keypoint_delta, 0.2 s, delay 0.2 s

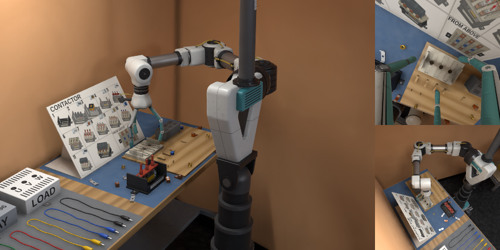R -166 988 1992, 1 100 0, 54 -1 84, 128, tips 0 -71 200, 61 35 200, -61 35 200. Base. Camera 1886, 1 42 91, 100 -2 0

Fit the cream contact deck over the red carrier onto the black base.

R500518501502500492496502506t500501500i500500500m500500500 B500500500
